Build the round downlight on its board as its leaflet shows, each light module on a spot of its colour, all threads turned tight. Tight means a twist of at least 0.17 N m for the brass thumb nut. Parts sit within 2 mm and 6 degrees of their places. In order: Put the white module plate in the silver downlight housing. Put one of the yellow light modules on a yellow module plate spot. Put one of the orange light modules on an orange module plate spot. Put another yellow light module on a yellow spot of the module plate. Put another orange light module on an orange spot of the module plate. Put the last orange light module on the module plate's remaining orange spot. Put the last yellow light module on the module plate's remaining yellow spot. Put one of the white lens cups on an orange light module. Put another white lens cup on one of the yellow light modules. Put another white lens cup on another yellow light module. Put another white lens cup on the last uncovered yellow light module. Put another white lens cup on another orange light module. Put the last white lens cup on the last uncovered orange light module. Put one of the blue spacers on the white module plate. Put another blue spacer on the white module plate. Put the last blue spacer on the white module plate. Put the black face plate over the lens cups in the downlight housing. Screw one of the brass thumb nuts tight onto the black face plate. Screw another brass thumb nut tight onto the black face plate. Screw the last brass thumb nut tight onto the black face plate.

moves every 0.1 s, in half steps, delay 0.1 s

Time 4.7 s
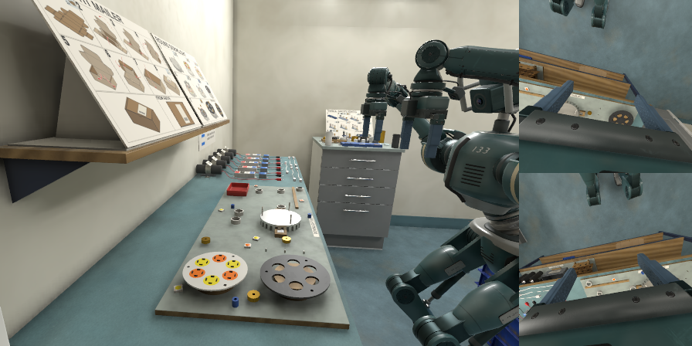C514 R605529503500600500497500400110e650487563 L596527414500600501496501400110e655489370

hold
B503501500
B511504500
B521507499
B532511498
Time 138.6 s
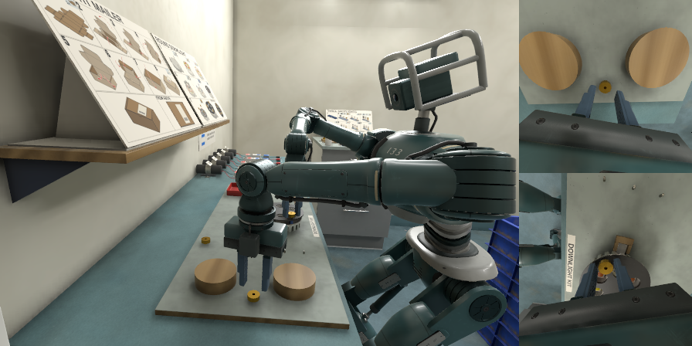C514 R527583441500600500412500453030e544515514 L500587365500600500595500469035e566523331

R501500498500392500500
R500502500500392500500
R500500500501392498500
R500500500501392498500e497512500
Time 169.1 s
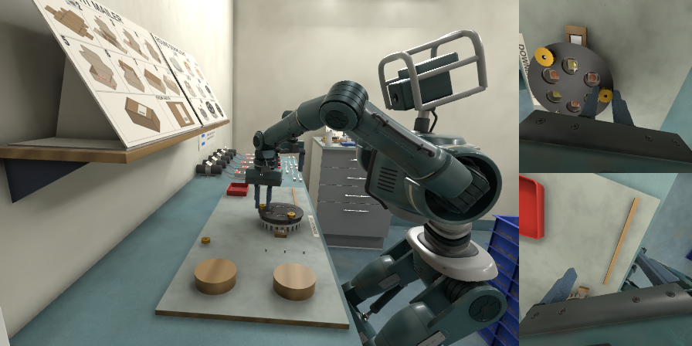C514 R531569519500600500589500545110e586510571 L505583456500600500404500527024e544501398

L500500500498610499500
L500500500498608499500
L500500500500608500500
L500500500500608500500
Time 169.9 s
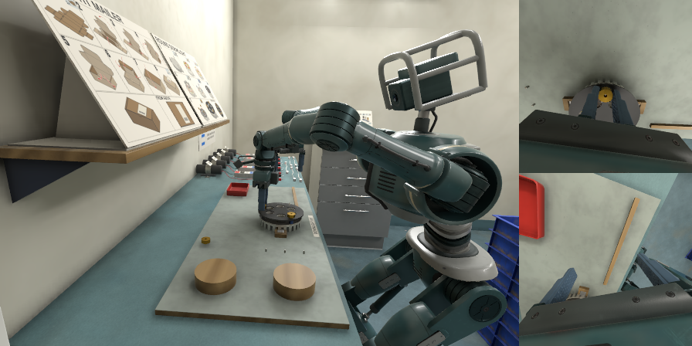C514 R531569519500600500589500545110e586510571 L505583456499600500533500594024e538511391

L500500500498608499500
L500500500498608499500
L500500500498608499500
L500500500500608500500
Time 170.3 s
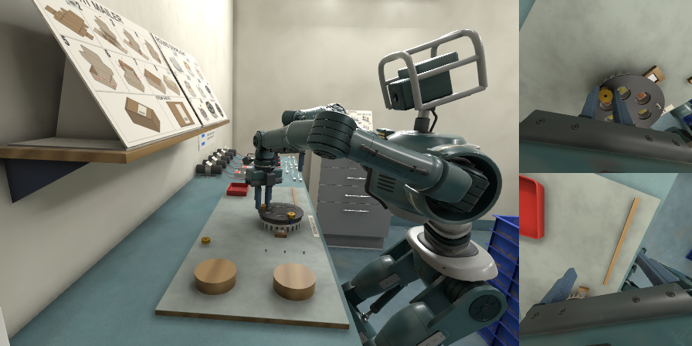C514 R531569519500600500589500545110e586510571 L505583456500600500595500531024e536517389

L500500500500608500500e495514496
L500500500498610499500
L500500500498608499500
L500500500500608497500
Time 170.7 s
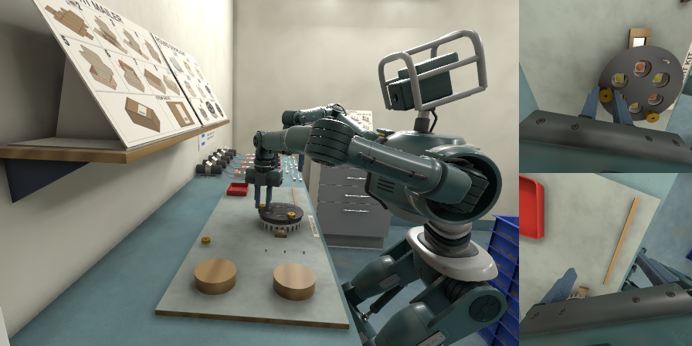C514 R531569519500600499589500545110e586510571 L505583456499600500592501461024e536519388

L500500500500608497500
L500500500498608499500e498510496
L500500500498608499500
L500500500498608499500
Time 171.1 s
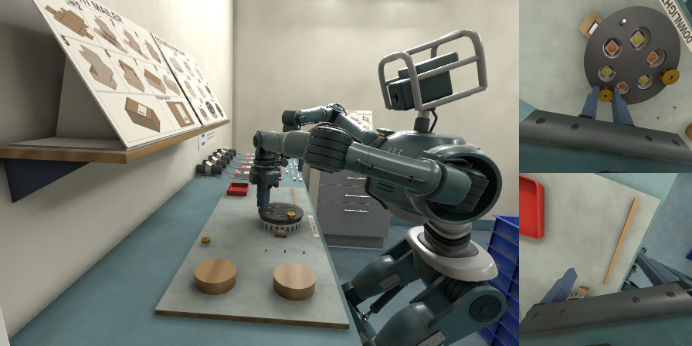C514 R531569519500600499589501545110e586510571 L505583456500600500535500406024e535523387

L500500500498608499500
L500500500498606499500
L500500500500608500500
L500500500500608500500e500504497
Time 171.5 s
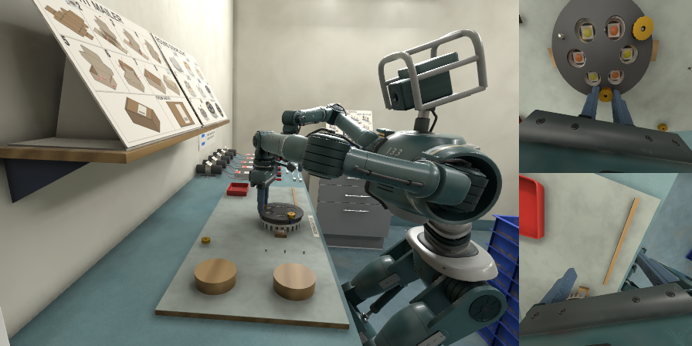C514 R531569519500600500589500545110e586510571 L505583456500600500456500410024e534526387

L500500500498584499500
L500500500500542500500
hold
hold
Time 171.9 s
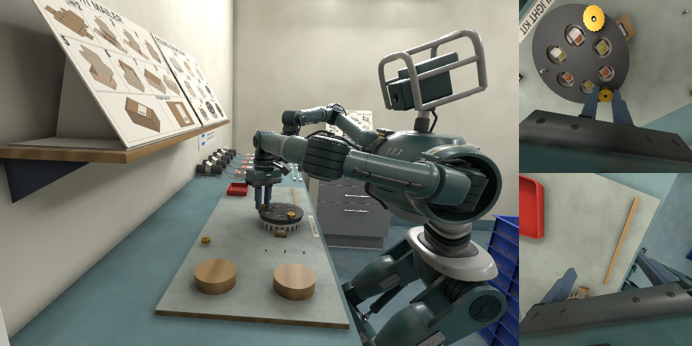C514 R531569519500600499589500545110e586510571 L505583456500600500419500442024e534527387

L500500500500454500510
L500500500500408500508
L500500500500394500500
L500500500500394500500
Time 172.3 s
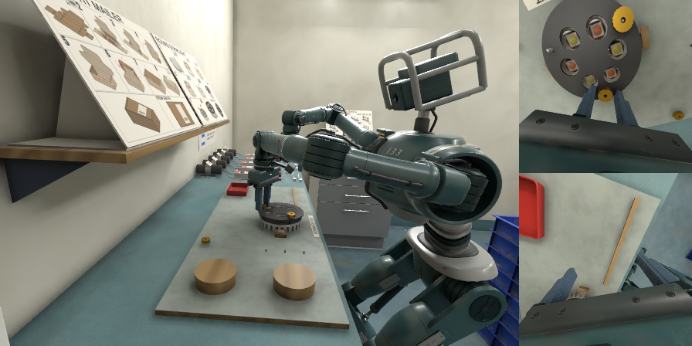C514 R531569519500600500589500545110e586510571 L505583456500600500451500413031e534526387

L500500500502392501500e503484503
L500500500502392501500
L501500498500392500500
L500500500500392500500
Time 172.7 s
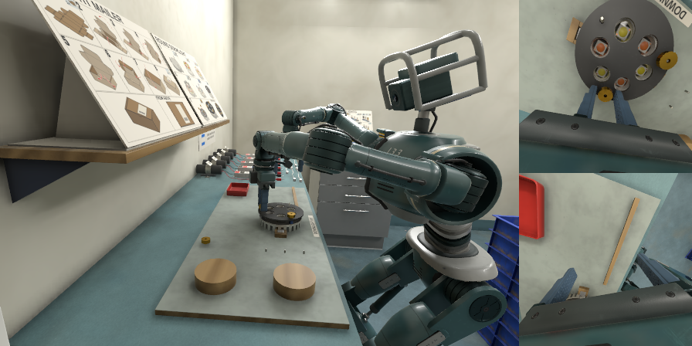C514 R531569519500600500589500545110e586510571 L505583456500600500529500404032e535523387

L500500500500392500500e505482504
L500500500502392501500
L500500500502392501500
L500500500500392500500
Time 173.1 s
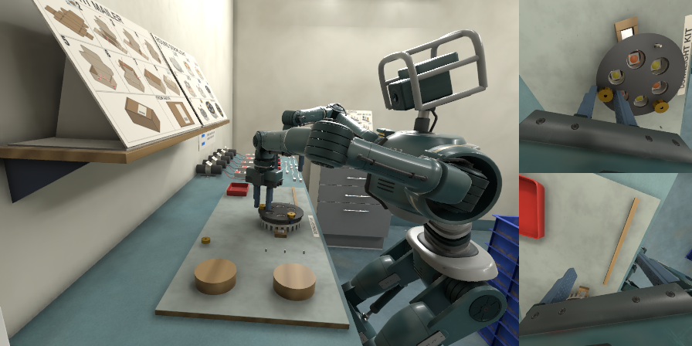C514 R531569519500600500589500545110e586510571 L505583456500600500590500456032e535520388

L499500502500392500500
L500500500500392500500e508478507
L500500500502392501500
L500498500502394501500
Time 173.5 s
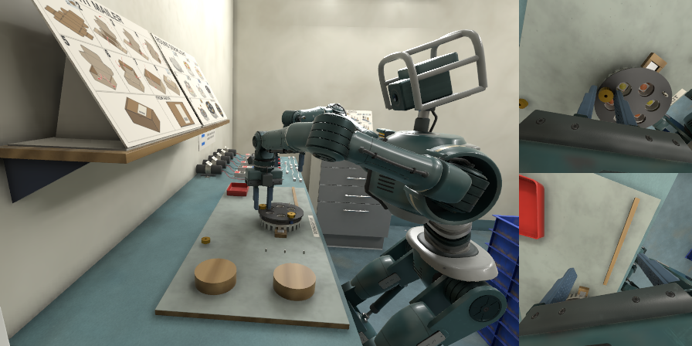C514 R531569519500600500589500545110e586510571 L505583456500600500593500536032e536517389

L500500500500392500500
L500500500500392500500
L500500500500392500500
L500500500500392500500e511474512
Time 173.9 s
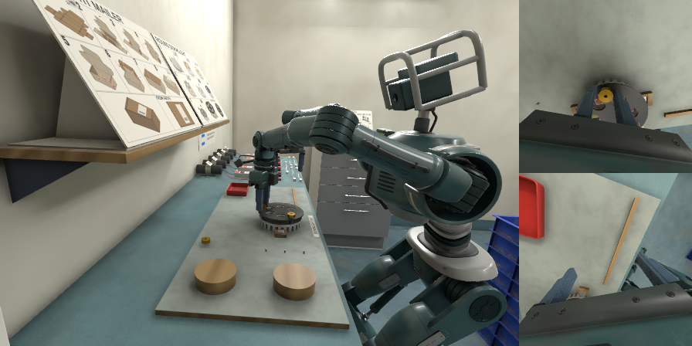C514 R531569519500600500589500545110e586510571 L505583456500600500539500592032e538513390

L500500500500392500500
L500498500500392503500
L500500500500392503500
L500500500500392500500
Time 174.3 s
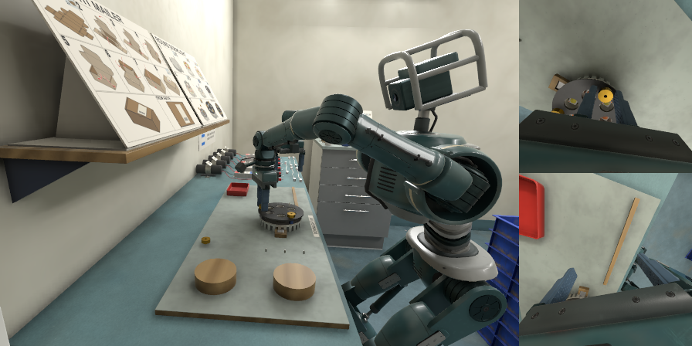C514 R531569519500600500589500545110e586510571 L505583456499600500460500591032e540508393

L500500500501392498500
L500500500500392500500
L500498500502392501500e518472521
L500498500502406501483
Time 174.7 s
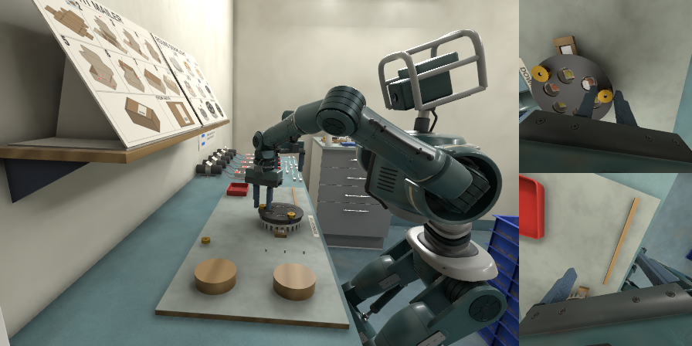C514 R531569519500600500589500545110e586510571 L505583456500600500406500533032e542504396

L500500500500482500500
L500502500498564499500
L500500500498602499500
L500500500500608500500
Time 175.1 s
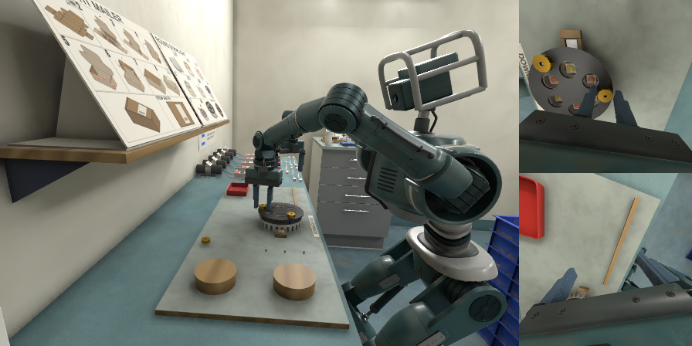C514 R531569519500600500589500545110e586510571 L505583456500600500407500538030e543502397

L500500500500608500500
L500500500500608500500
L500500500500608500500
L500500500498608499500
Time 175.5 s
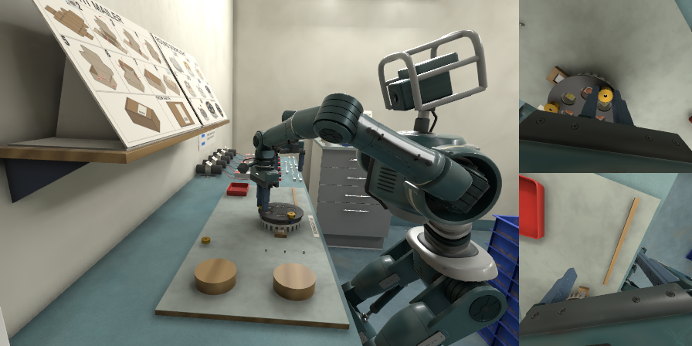C514 R531569519500600499589500545110e586510571 L505583456500600500464500593024e540507393

L500500500498608499500
L500500500498608499500
L500500500500608500500e494514492
L500502500500608500500
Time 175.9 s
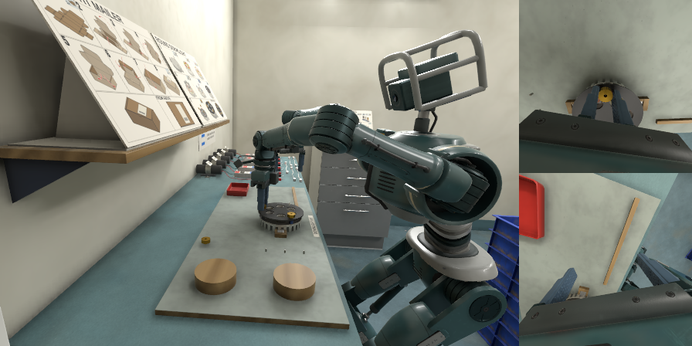C514 R531569519500600500589500545110e586510571 L505583456500600500544500590024e538513391

L500502500498606499500
L500502500498608499500
L500502500500608500500
L500502500500608500500
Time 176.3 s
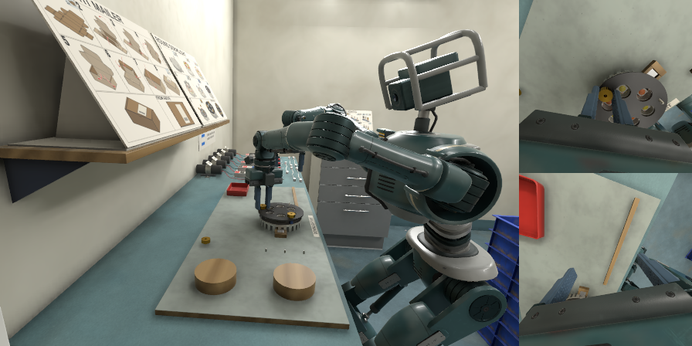C514 R531569519500600500589500545110e586510571 L505583456500600500595500530024e537516389

L500502500498608499500
L500502500498608499500e497512497
L500502500498608499500
L500502500498608499500
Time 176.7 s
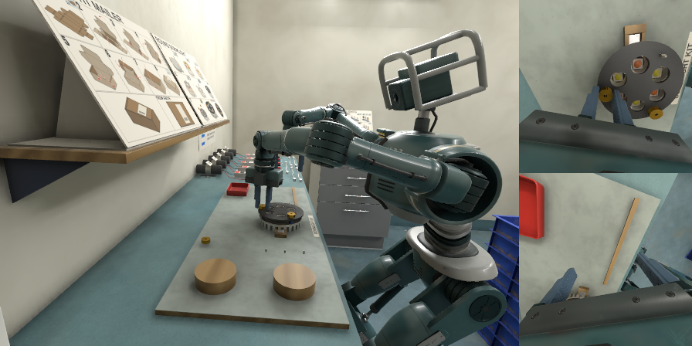C514 R531569519500600499589500545110e586510571 L505583456499600500588501452024e535520388

L500500500498608499500
L500500500500610497500
L500500500500608497500
L500500500498608499500e498508499
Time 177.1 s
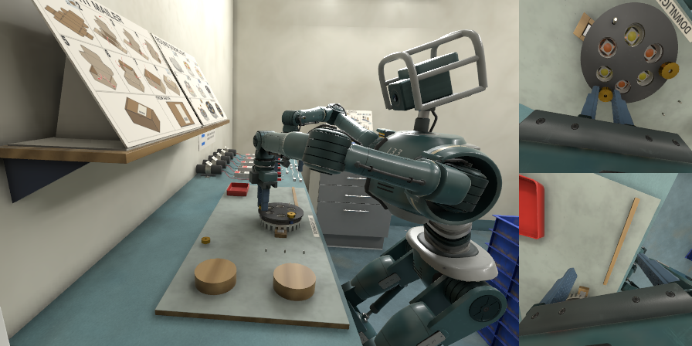C514 R531569519500600499589500545110e586510571 L505583456500600500525500403024e535523387

L500500500500610500500
L500500500500608500500
L500500500498608499500
L500500500498602499500
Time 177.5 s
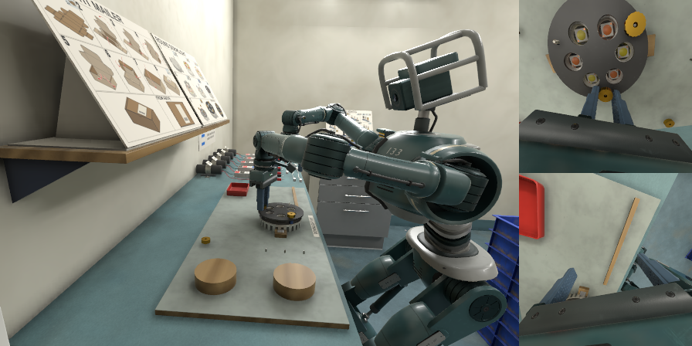C514 R531569519500600500589500545110e586510571 L505583456500600500447500415024e534526387

L500500500500562500500
L500500500500522500500
hold
hold
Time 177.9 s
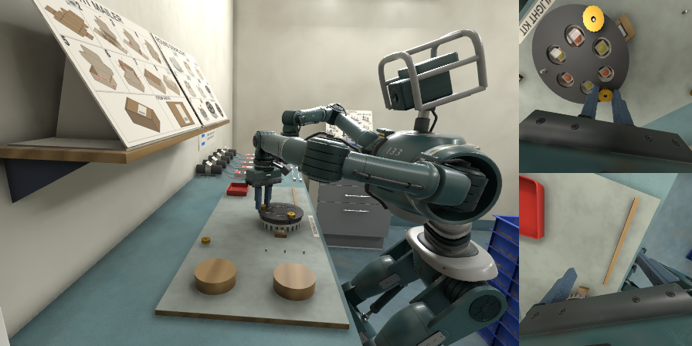C514 R531569519500600500589500545110e586510571 L505583456500600500419500442024e534528387

L500500500500454500510e503488500
L500500500502410501507
L500500500502394501500
L500500500500392500500
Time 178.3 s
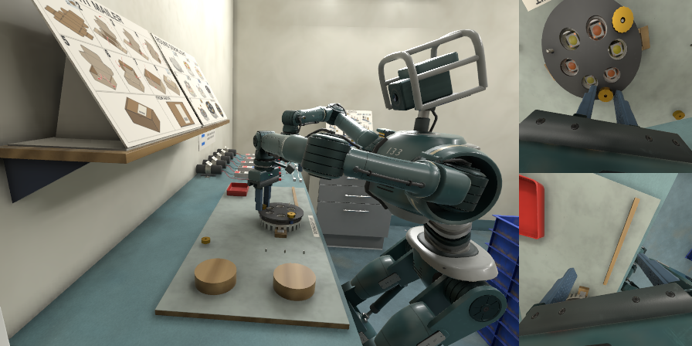C514 R531569519500600500589500545110e586510571 L505583456500600500450500413031e534526387

L500500500500392500500
L500500500500392500500
L500500500500392500500e505482504
L500500500502392501500
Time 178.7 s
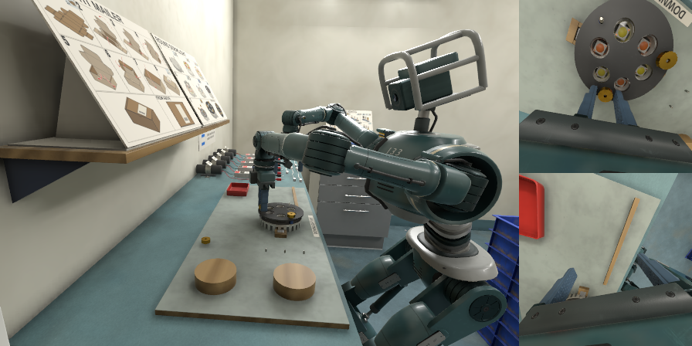C514 R531569519500600500589500545110e586510571 L505583456500600500529500404031e534524387

L500500500502392501500
L500500500500392500500
L500500500500392500500
L500500500502392501500e506480502
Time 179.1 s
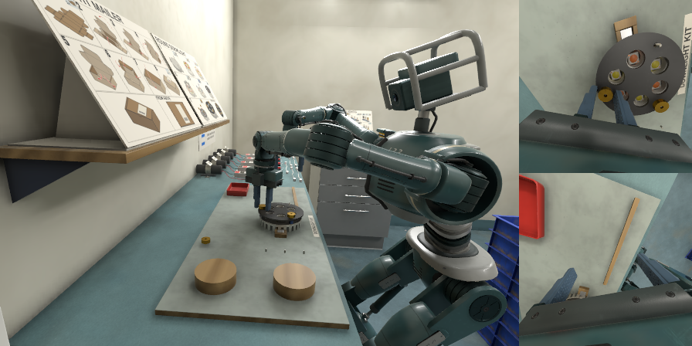C514 R531569519500600499589500545110e586510571 L505583456500600500594500465031e535520388

L500500500502392501500
L500498500500392500500
L500498500500392500500
L500500500500392500500
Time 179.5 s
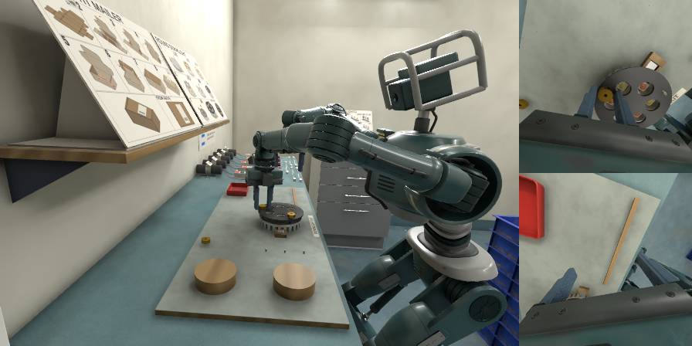C514 R531569519500600500589500545110e586510571 L505583456500600500594500535031e536517389

L500500500500392500500e508478509
L500500500502392501500
L500500500500392503500
L500500500500392500500
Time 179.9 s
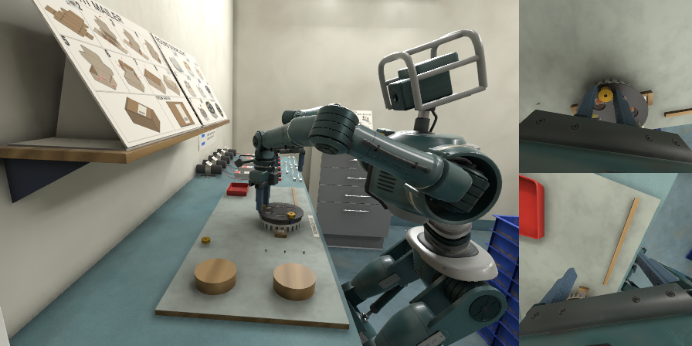C514 R531569519500600500589500545110e586510571 L505583456500600500539500592031e538513390

L500500500500392500500
L500500500500392500500e512476513
L500500500502392501500
L499498502502392501500
